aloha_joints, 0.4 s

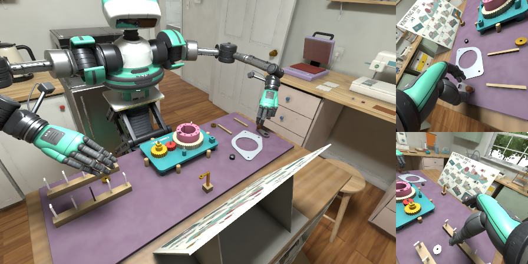R joints 128 79 -120 90 138 -52 -25, 524 -329 177, -1 46 -89, 88 42 21, 96, tips 15 -12 123, 21 104 125, 4 106 126, -13 106 122, -27 101 104. L joints 90 66 -83 75 116 -66 -53, 553 355 77, 0 -1 -100, -55 83 0, 34, tips 15 -22 124, 24 -71 125, 7 -71 125, -10 -40 66, -21 -39 60. Torso joints 227. Base. Camera 1005 -380 558, -64 52 -57, 61 79 4
[1.580, 1.148, -1.450, 1.314, 2.031, -1.148, -0.930, 0.35, 0.015, -0.022, 0.124, 0.024, -0.071, 0.125, 0.007, -0.071, 0.125, -0.010, -0.040, 0.066, -0.021, -0.039, 0.060, 2.241, 1.370, -2.101, 1.569, 2.409, -0.900, -0.439, 1.00, 0.015, -0.012, 0.123, 0.021, 0.104, 0.125, 0.004, 0.106, 0.126, -0.013, 0.106, 0.122, -0.027, 0.101, 0.104, 0.227, 0.000, 0.000, 0.000]

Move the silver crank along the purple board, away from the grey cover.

[1.579, 1.146, -1.449, 1.308, 2.031, -1.150, -0.934, 0.36, 0.015, -0.022, 0.125, 0.024, -0.071, 0.126, 0.007, -0.071, 0.125, -0.010, -0.041, 0.066, -0.021, -0.039, 0.060, 2.241, 1.370, -2.101, 1.569, 2.410, -0.900, -0.439, 1.00, 0.015, -0.012, 0.124, 0.021, 0.105, 0.125, 0.004, 0.105, 0.126, -0.013, 0.106, 0.122, -0.028, 0.104, 0.102, 0.227, 0.000, 0.000, 0.000]
